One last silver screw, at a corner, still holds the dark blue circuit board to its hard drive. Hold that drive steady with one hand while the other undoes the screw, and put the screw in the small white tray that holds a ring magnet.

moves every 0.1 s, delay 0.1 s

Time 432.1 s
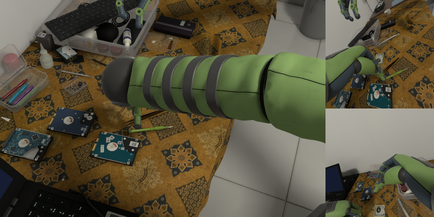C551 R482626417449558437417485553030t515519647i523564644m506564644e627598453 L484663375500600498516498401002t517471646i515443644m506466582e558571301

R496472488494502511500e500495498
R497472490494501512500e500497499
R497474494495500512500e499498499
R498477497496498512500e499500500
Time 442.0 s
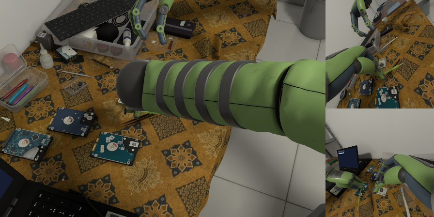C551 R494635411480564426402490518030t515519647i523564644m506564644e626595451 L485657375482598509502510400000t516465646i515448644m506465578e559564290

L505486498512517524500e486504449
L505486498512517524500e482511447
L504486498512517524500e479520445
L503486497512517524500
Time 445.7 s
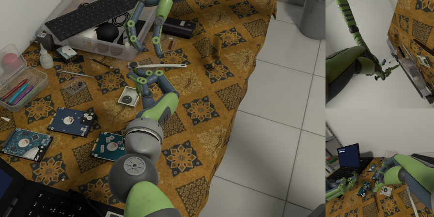C551 R491638402481565426402492518030t515519647i523564644m506564644e622594448 L485634378454507588412500453000t516465646i515448644m506465578e535627236

R491507464
R493505470
R495502477
R496501482
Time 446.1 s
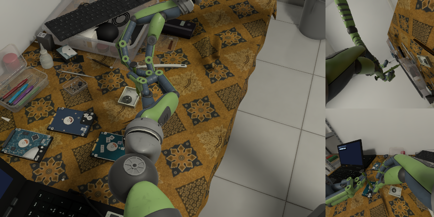C551 R488640390483566427402495518030t515519647i523564644m506564644e616592442 L485634378454507588412500453000t516465646i515448644m506465578e535627236

R497500484
R497499485
R497499486
R498499490
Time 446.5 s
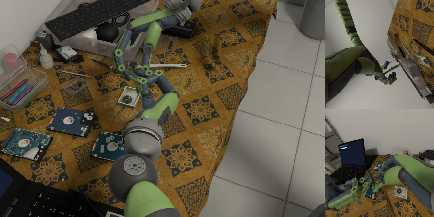C551 R486641384483566427402495518030t515519647i523564644m506564644e614591440 L485634378454507588412500453000t516465646i515448644m506465578e535627236

R499499492
R500499495
hold
hold
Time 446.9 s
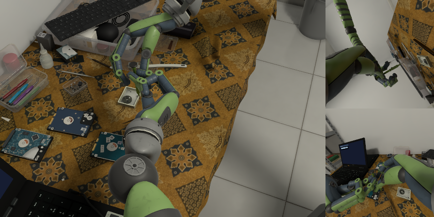C551 R486641381483566427402495518030t515519647i523564644m506564644e612590438 L485634378454507588412500453000t516465646i515448644m506465578e535627236

hold
hold
Lt498495499i501505497m500500496
R501499501
hold
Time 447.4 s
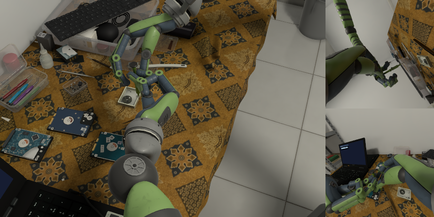C551 R485641381483566427402495518030t515519647i523564644m506564644e612590438 L485634378454507588412500453000t516465646i515449644m506465578e535627236

hold
hold
Rt499503500i500498500m500497500
Rt499505500i500495500m500495500
Rt500505500m500495500
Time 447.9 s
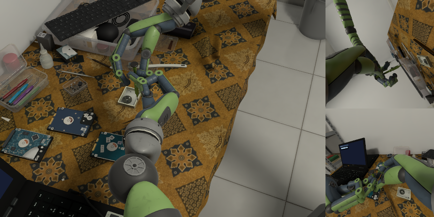C551 R485641382483566427402495518027t515521647i523563644m506562644e612590438 L485634378454507588412500453000t516465646i516449643m506465577e535627236

Rt500505500i500495500m500495500
Rt500505500i500495500m500495500
Rt500505500i500495500m500495500
Rt500504500i500495500m500495500
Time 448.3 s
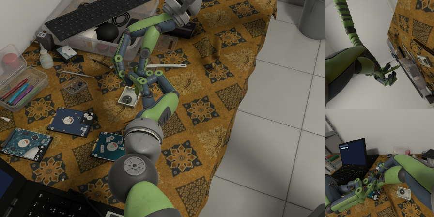C551 R485641382483566427402495518016t515526647i523557644m506557644e612590438 L485634378454507588412500453000t516465646i516449643m506465577e535627236

Rt500504499i500495500m500495500
R501499500t500504499i500495500m500495500
Rt500504499i500495500m500495500
Rt500501500i500499500m500499500
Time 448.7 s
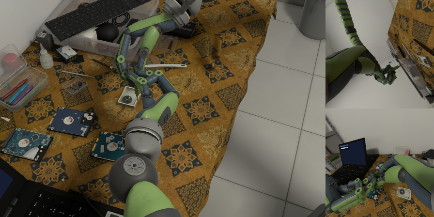C551 R485641382483566427402495518004t515531646i523551644m506551644e612590438 L485634378454507588412500453000t516465646i516449643m506465577e535627236

Rt500504500i499498499m500499499
Rt500508500i499496498m500498498
Rt501511499i499494497m500496497
Rm500496498
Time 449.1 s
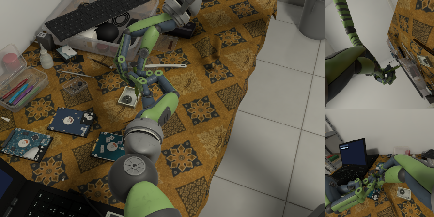C551 R485641382483566427402495518004t515532646i523550644m506550644e612590438 L485634378454507588412500453000t516465646i516449643m506465577e535627236

hold
Lt500495500i500504499m501500496
hold
hold
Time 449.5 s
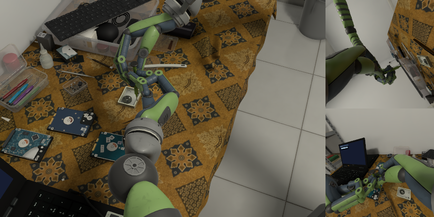C551 R485641382483566427402495518002t515533646i523549644m506551644e612590438 L485634378454507588412500453000t516465646i515449643m507464576e535627236

Lt499498500i500502499m500500498
Lt499500500i500500499m499500500
Lt499501500i500499500
Lt499502500i500498500
Lt499503500i500497500m500500499
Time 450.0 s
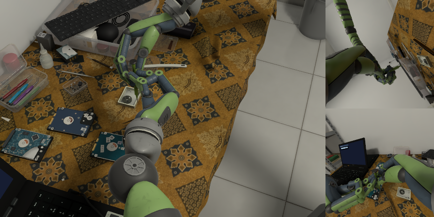C551 R485641382483566427402495518002t515533646i523549644m506551644e612590438 L485634378454507588412500453000t516465646i515449643m506465577e535627236

Lt499509500i500494500m501501500
Lt499509501m501501501
Li500498501m500501502
Lm500500502
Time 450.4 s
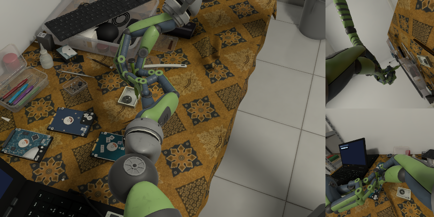C551 R485641382483566427402495518001t515534646i523550644m506551644e612590438 L485634378454507588412500453001t516471646i515443643m506466578e535627236

Lm500500502
Lt499502499m500500502
hold
Lt499501499i499500500
hold
Lm500499501
hold
L501499499t499504499i500499500
L503498495t499510499i500493500
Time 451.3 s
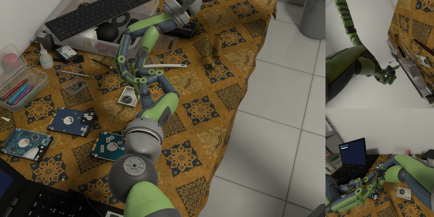C551 R485641382483566427402495518001t515534646i523550644m506551644e612590438 L485634378454507588412500453003t516473646i515442644m506467581e535627236

Re498502500 L506498490t499516499i500488500e503504491
Rt501508500m500495498e498502500 L511497481t499521498i500484500m500500501e506510481
L514497473t499522497i500483500e509515474
R500499503501500500500 L514499470499497498500t499522496i500483500m500499501e511512470
